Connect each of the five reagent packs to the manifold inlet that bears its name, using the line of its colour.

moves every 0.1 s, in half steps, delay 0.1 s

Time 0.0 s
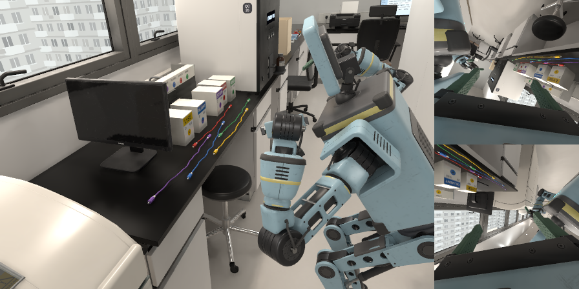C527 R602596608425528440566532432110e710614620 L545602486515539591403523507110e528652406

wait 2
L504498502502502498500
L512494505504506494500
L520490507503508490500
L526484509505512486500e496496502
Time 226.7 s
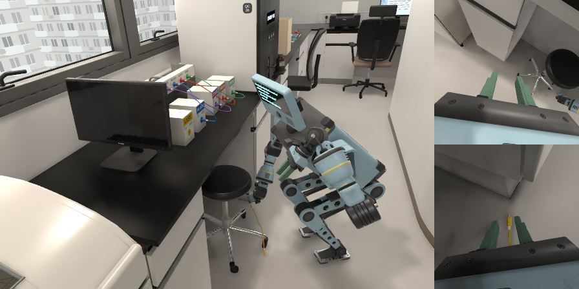C527 R544858719480579558594500533034e580752724 L548672515439579500501500600038e613682469

R500530506500502500500e491514476
R500516500
hold
hold
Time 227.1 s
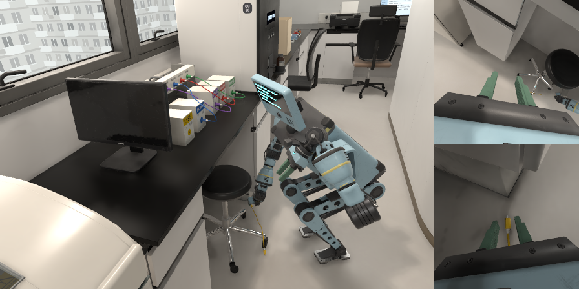C527 R544866721481579559595500530034e579756719 L548672515439579500501500600038e613682469

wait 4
R500500502
hold
hold
hold
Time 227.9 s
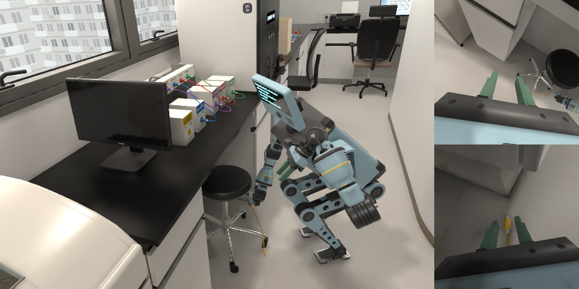C527 R544866722481579558595500531034e579756719 L548672515439579500501500600038e612682469

R500502500
R500506502
R498510502
R498512504
R498512502
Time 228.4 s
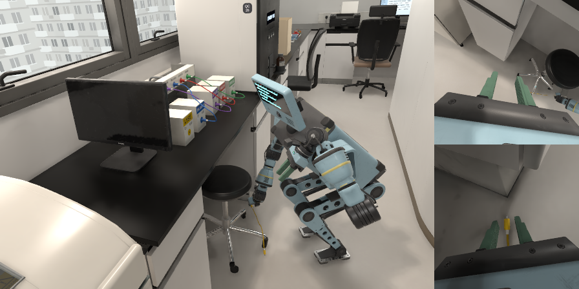C527 R544867722481579558595500531034e579756718 L548672515439579500501500600038e612682469

R498510500
R498510500
R500510502
R500512500
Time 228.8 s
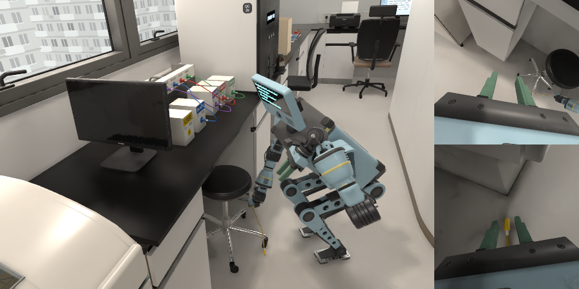C527 R544870723481579559595500531034e578757716 L548672515439579500501500600038e612682469

R500512498
R500510500
R498510500
R498512498
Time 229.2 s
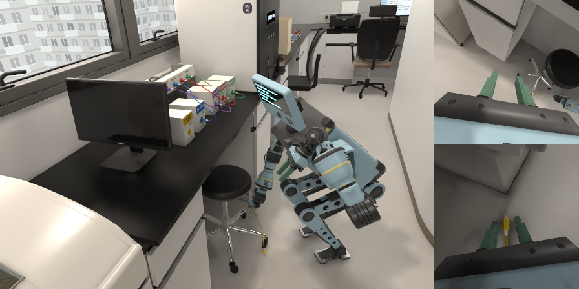C527 R544872723481579559595500531034e578759713 L548672515439579500501500600038e612682469

R500500500
hold
hold
hold
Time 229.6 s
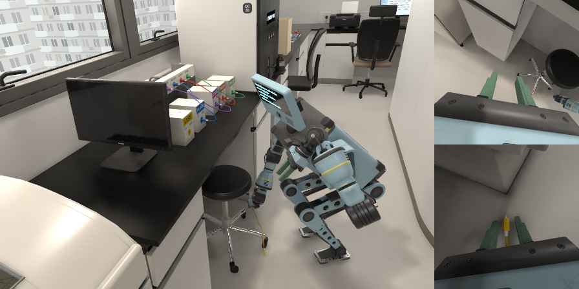C527 R544872723481579559595500531034e578759712 L548672515439579500501500600038e612682469

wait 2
R502500494
R501500490500500500466
R500500492
hold
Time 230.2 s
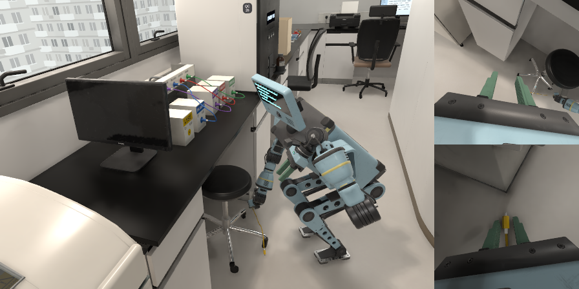C527 R544872721481579559595500531020e578759712 L548672515439579500501500600038e612682469

hold
hold
hold
hold
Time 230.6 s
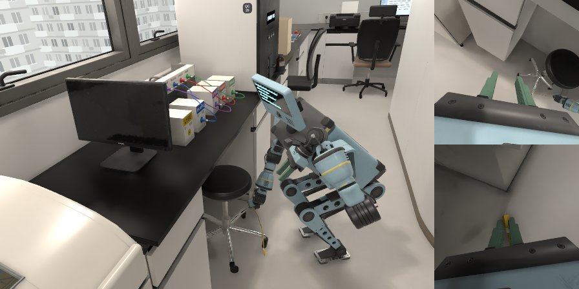C527 R544872721481579559595500531013e578759712 L548672515439579500501500600038e612682469

hold
hold
R502490498
R504478492
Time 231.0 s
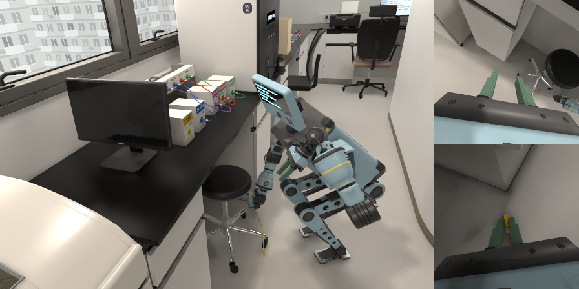C527 R544872721481579559595500531013e578759712 L548672515439579500501500600038e612682469

R509460488
R515444485500498500500
R527432485500496500500
R537426486500494500500e517462559
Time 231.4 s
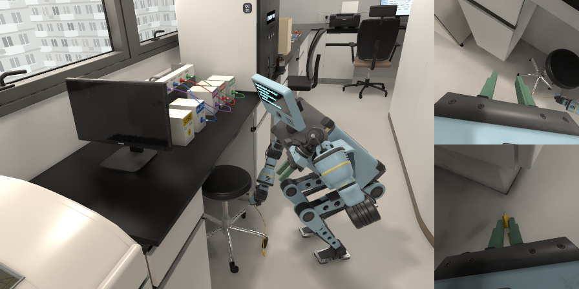C527 R546864719481579558595500531013e581755720 L548672515439579500501500600038e612682469

R548424490502492500500e517456559
R554424491502490500500e519456555
R552430493500490500500e518460547
R544440496500492500500e514466537
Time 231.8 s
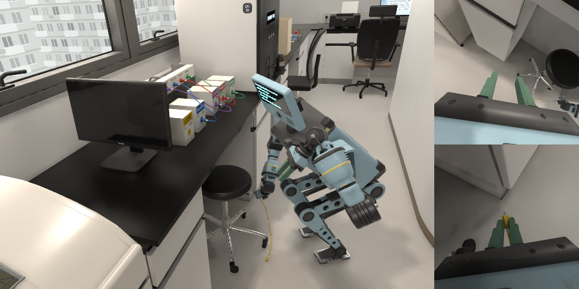C527 R557845716477579557593500538013e585746733 L548672515439579500501500600038e613682469

R532456496502494500500
R520474497
R508488500
hold
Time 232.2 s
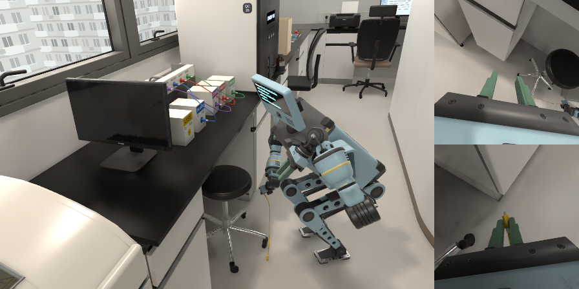C527 R562837715475579556591500541013e587741739 L548672515439579500501500600038e612682469

hold
hold
L500498500
R502496500e512496499 L500494500e496496500
R502488500e524492501 L500488500e492492500
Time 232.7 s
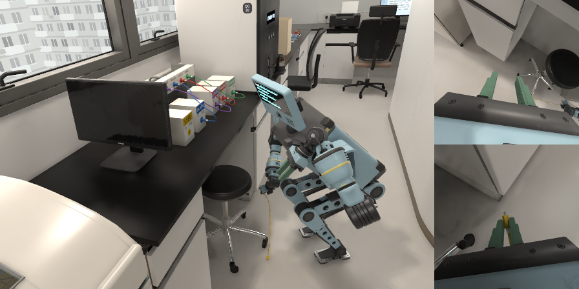C527 R562836715475579556591500541013e588740739 L548672515439579500501500600038e612682469

R500478500e528486501 L502480500e488488501
R498472500e526480501 L502472500e486482503
R498466500500498502500e528474501 L500464500e488474503
R500458500e528468501 L500458500e484468503
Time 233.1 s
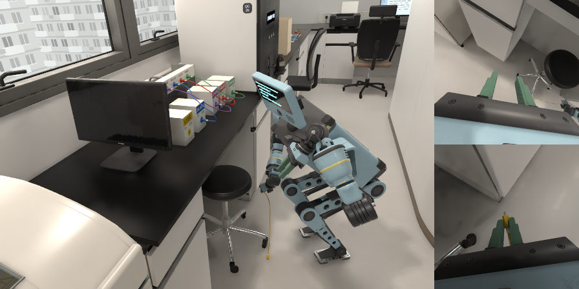C527 R563832715475579556591500541013e593738739 L549667515439579500501500600038e610680469

R500450500e528464501 L500452502e482464505
R498448498e526462501 L502448500e484460505
R498452500e524464499 L502450500e492460504
R498458500e522466497 L502458500e500462504
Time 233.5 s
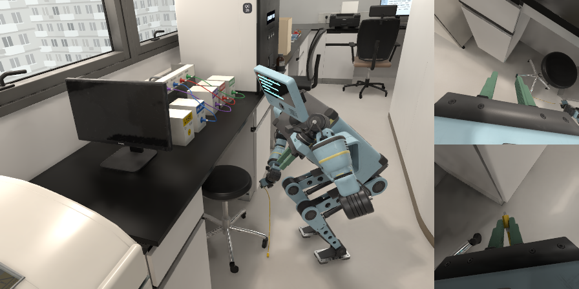C527 R562821715474579556591500542013e599730739 L549656515439579500501500600038e606672470

R498460500e520466495 L500460500500500502500e504462504
R500460500e520464495 L500460500e508460504
R500462500e518464493 L500460500e512458503
R500460500500500502500e518464493 L500460500e510456503
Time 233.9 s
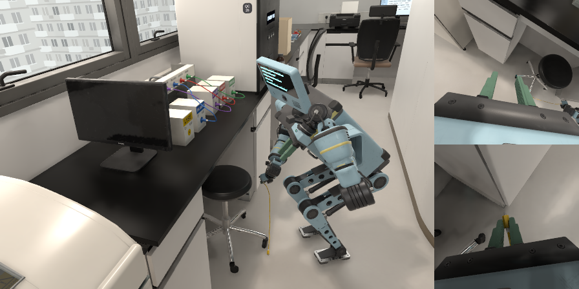C527 R562813715474579556591500542013e603722738 L549648515438579500501500600038e606663471

R498456500e520462495 L500458500e506456504
R500460498e520464493 L500460500e508458504
R500462500e518464491 L500462500e510458503
R498458500e518462493 L500460500e510456503
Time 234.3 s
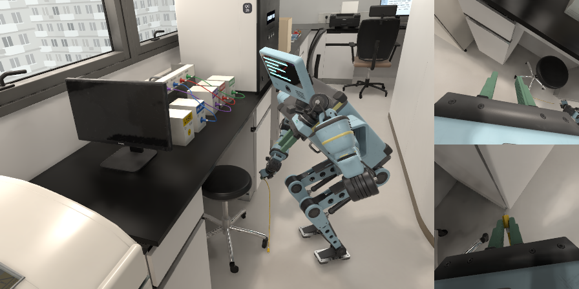C527 R562804715473578556591501542013e608714737 L549639515438578500501500600038e608654471

R500460500e518464493 L500460500e510456503
R500462500e516466493 L500460500e508458504
R500462500e514466493 L500462500e506460504
R500462500e514466493 L500462500e506462504
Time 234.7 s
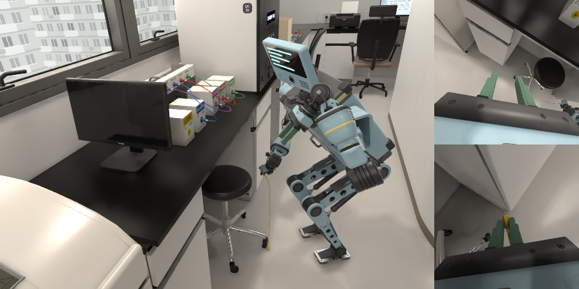C527 R562796715473578556591501542013e611706735 L549630515438578501501500600038e610644472

R500462500e516466493 L500464500e506462504
R500458500e516466493 L500460500e502460504
R500458500e516466493 L500458500e502460504
R500462500e514466493 L498462500e502462504
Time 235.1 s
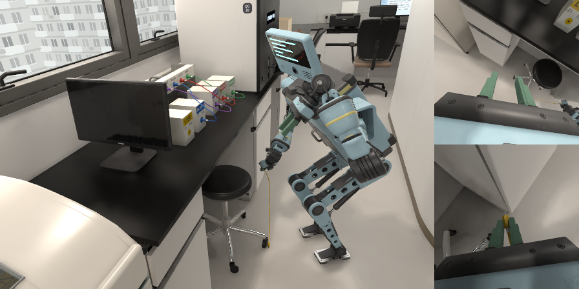C527 R562787715473578556591501542013e614699734 L549622515438578501501500600038e611636473

R500464500e514468491 L498466500e504462502
R500460500e514466493 L500462500e502460504
R500458500e516466493 L500458498e500460504
R500458500e516466493 L500458498e500460504
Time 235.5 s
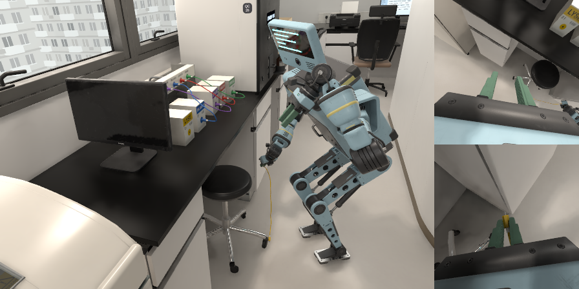C527 R562777715474578556591501542013e617691732 L549612515438579501501500600038e612628473

R502464500e514468491 L500464500e502462502
R500462500e514468491 L500462500e500460504
R500458500e516468491 L498458500e496460504
R500460500e516468491 L498460500e498460504
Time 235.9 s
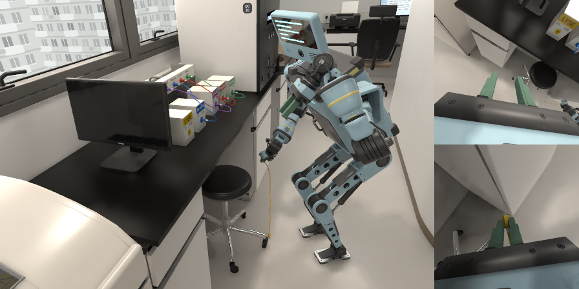C527 R562768715473578556591501542013e621684730 L549603515438578501501500600038e612619474

R500460500e516468491 L500460500e498460502
R500458500e516468491 L500460500e498460504
R502460500e517468489 L500462500e498462502
R500460500e519470485 L500462500e500460502
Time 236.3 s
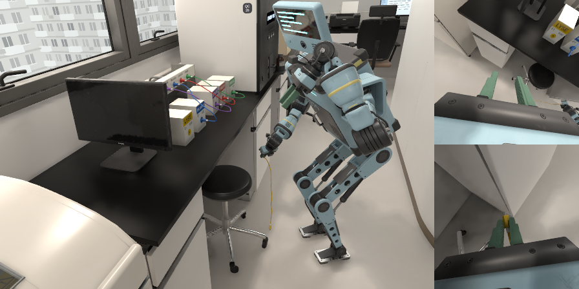C527 R562759715474579556591501542013e624677728 L549594515438578500501500600038e612611475

R502464500e519472483 L500464500e502462502
R500468500e517472481 L500468500500500500500e504464502
R502476500500500498500e517478479 L498476500e506470502
R502482500e519488481 L498484500e502480502
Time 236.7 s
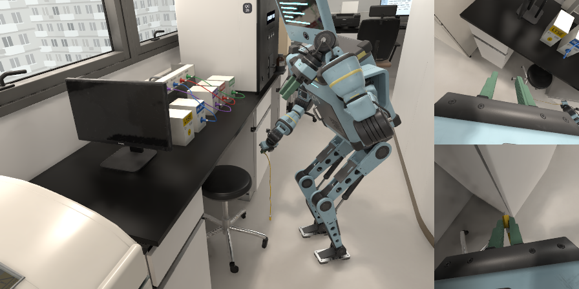C527 R562752715474579556591501541013e628670725 L549587515438579501501500600038e612603475

R502490500e519498483 L500492500500500498500e498490502
R502496500e515502487 L500496500e496496502
Le498500500
hold
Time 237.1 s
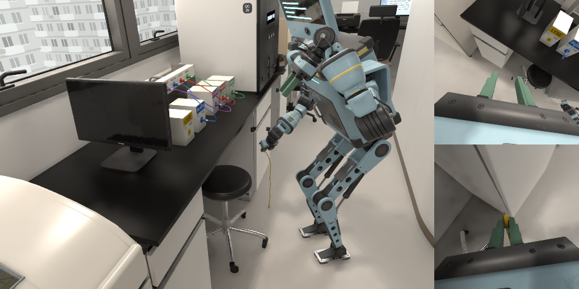C527 R563749715475579556591500541013e632669721 L548584515439579501501500600038e613600475

hold
hold
hold
hold
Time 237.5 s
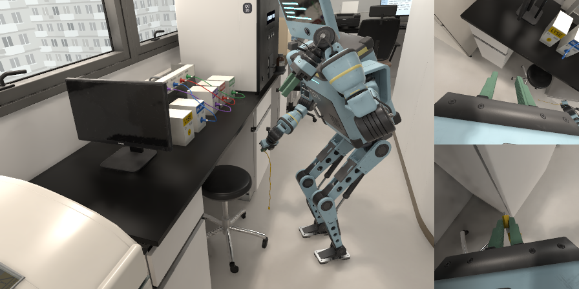C527 R563749715474579556591500541013e632669721 L548584515439579501501500600038e613600475

hold
hold
hold
hold
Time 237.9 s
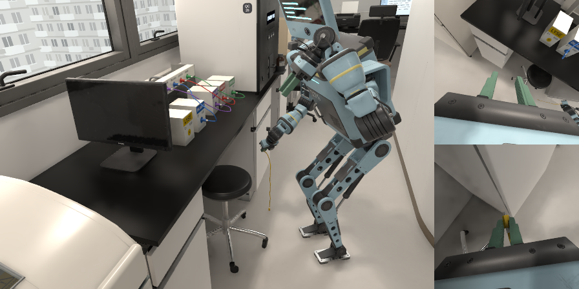C527 R563749715474579556591500541013e632669721 L548584515439579501501500600038e613600475

hold
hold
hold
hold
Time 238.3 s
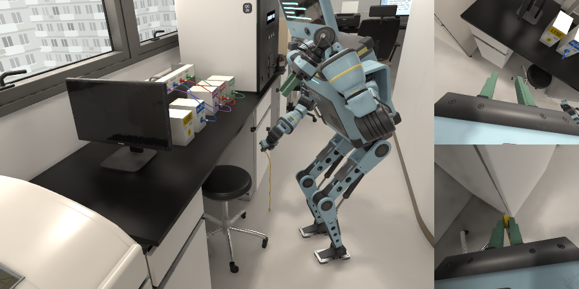C527 R563749715474579556591500541013e632669721 L548584515439579501501500600038e613600475

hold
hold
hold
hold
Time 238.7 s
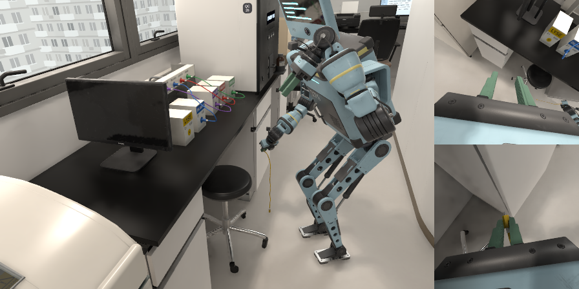C527 R563749715474579556591500541013e632669721 L548584515439579501501500600038e613600475

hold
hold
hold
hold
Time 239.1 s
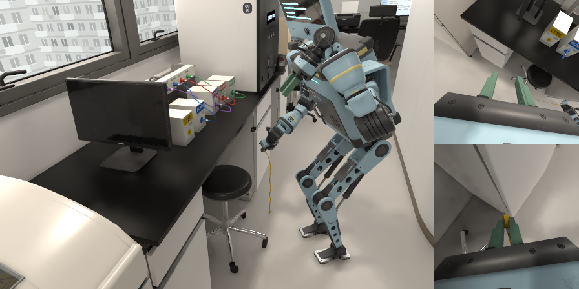C527 R563749715474579556591500541013e632669721 L548584515439579501501500600038e613600475

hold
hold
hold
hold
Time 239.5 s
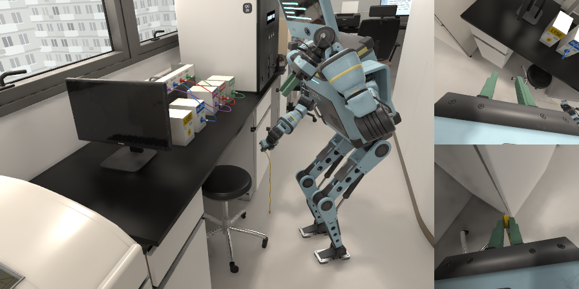C527 R563749715474579556591500541013e632669721 L548584515439579501501500600038e613600475

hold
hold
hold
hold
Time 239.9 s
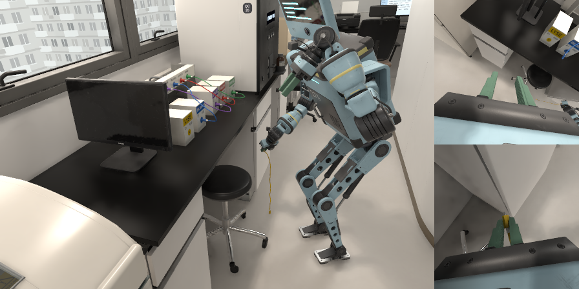C527 R563749715474579556591500541013e632669721 L548584515439579501501500600038e613600475

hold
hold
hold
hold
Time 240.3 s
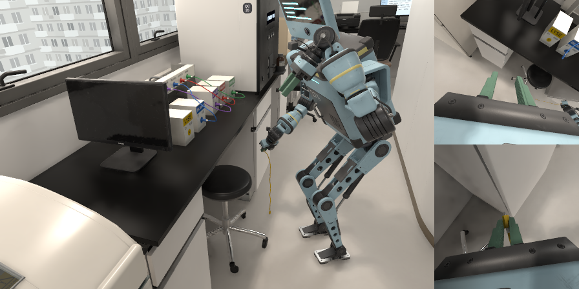C527 R563749715474579556591500541013e632669721 L548584515439579501501500600038e613600475

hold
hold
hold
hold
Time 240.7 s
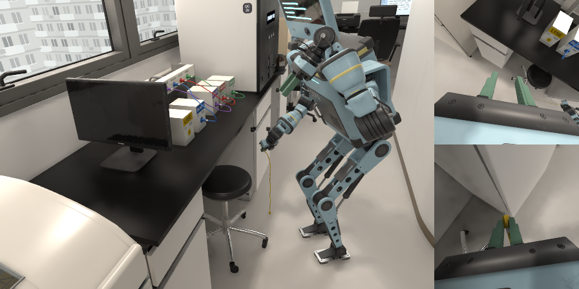C527 R563749715474579556591500541013e632669721 L548584515439579501501500600038e613600475

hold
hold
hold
R508492502
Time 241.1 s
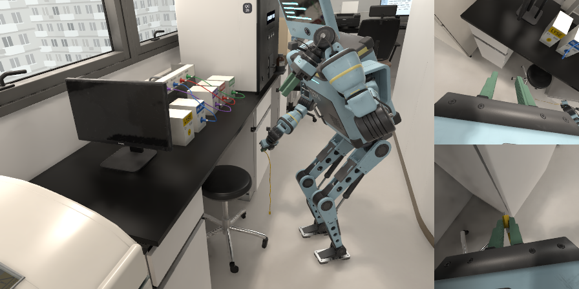C527 R563749715474579556591500541013e632669721 L548584515439579501501500600038e613600475

R522480505500498500500
R542464508500496500500
R559450509500494500500
R571442510500494500500
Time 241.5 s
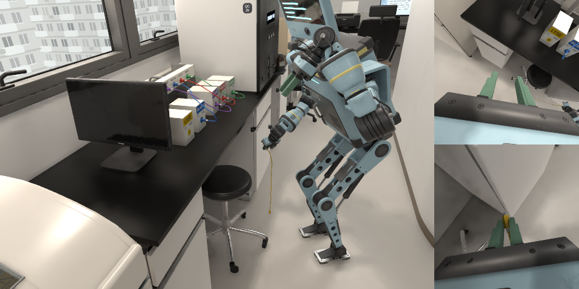C527 R567745716474579555590500543013e637666724 L548584515439579501501500600038e613600475

R575436514502494500500e552436547
R573438512502494500500e544432548
R565446511500494500500
R546462508
